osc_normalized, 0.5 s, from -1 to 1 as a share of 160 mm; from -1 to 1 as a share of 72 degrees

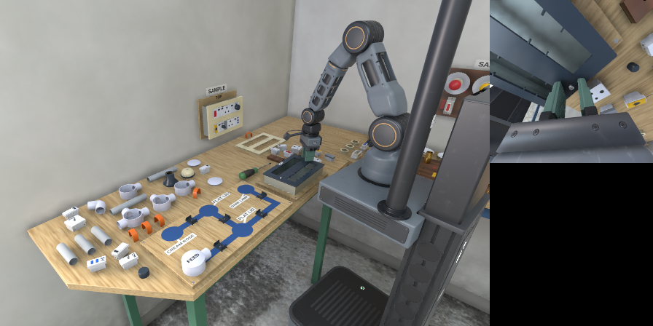R 387 -13 74, 1 -1 -100, 86 -51 1, 24. Base. Camera -288 922 626, 68 -57 -46, -65 -76 0

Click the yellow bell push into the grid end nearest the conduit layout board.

[0.183, -0.426, 0.127, 0.005, 0.004, 0.108, -0.13, 0.000, 0.000, 0.000]
